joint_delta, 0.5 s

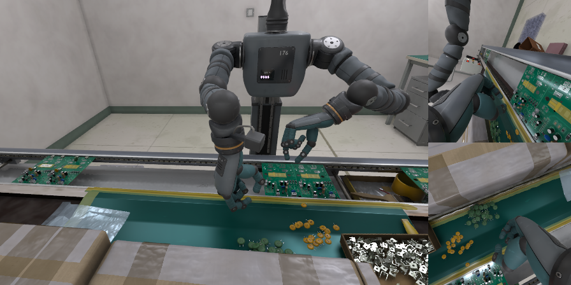R joints 75 5 -34 34 43 -99 75, 580 -81 91, -28 63 -73, 42 -60 -68, 5, tips 18 33 107, 18 62 108, 6 43 74, -10 40 66, -22 39 59. L joints 53 40 -50 106 91 -66 -65, 436 27 106, 37 -24 -90, 32 94 -12, 4, tips 15 -33 124, 15 -61 125, 6 -43 74, -10 -41 66, -22 -39 59. Torso joints 649. Camera 963 -113 447, -86 -12 -49, -12 99 -4

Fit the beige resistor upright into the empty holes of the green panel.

R501499500498500501499499t500500499i500500500m500500500r500500500l500500499 L478540522566494528506501t500500500i500501500m500500500r500500500l500500500
